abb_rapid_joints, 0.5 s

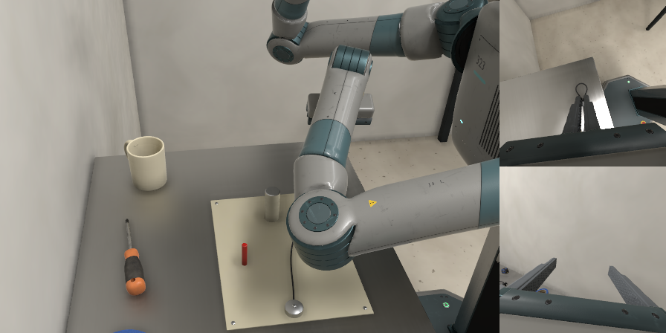R joints 64 38 -8 135 -124 86 39, 605 -218 459, 88 48 -7, 46 -88 -14, 128. L joints 72 -1 -75 120 -106 95 19, 361 -176 53, -3 -31 -95, -99 12 -1, 7. Torso joints 640. Camera 679 759 727, -12 -80 -59, -99 14 1
T_ROB_R: MoveAbsJ [63.8,38.2,-8.4,134.7,-124.5,85.7,39.0], vmax, fine, tool0;
T_ROB_R: g_MoveTo 128.0;
T_ROB_L: MoveAbsJ [71.7,-1.2,-74.9,120.1,-105.7,95.4,18.5], vmax, fine, tool0;
T_ROB_L: g_MoveTo 7.4;
Set_torso [639.8];

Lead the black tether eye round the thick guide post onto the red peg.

T_ROB_L: MoveAbsJ [72.4,-1.5,-73.9,119.8,-105.0,95.8,19.7], vmax, fine, tool0;
T_ROB_L: g_MoveTo 0.0;
